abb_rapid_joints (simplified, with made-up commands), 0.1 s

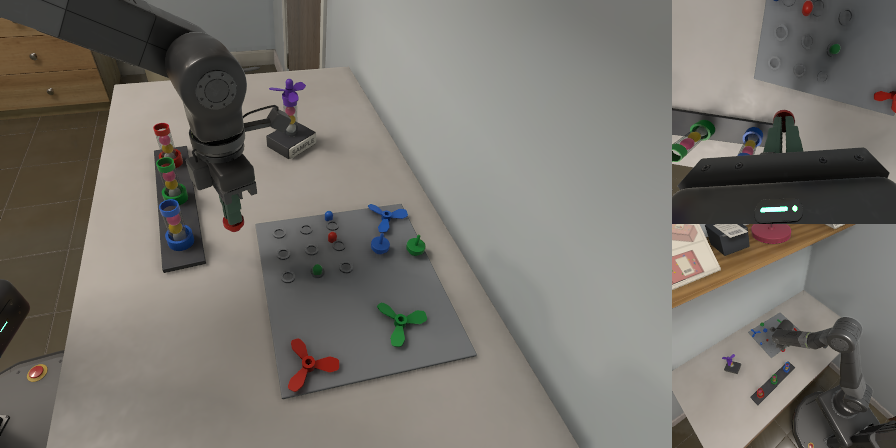R joints -32 37 86 0 57 -4, 513 208 110, 0 0 -100, 59 -81 0, 5. Torso joints 400. Base. Camera 670 -244 573, 1 69 -72, 100 4 5
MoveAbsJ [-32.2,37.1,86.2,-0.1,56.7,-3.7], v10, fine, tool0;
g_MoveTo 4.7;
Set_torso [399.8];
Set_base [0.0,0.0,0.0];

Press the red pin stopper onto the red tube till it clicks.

MoveAbsJ [-38.4,34.8,87.2,0.2,58.0,2.4], v400, fine, tool0;
g_MoveTo 0.0;
Set_base [-0.2,0.1,0.0];
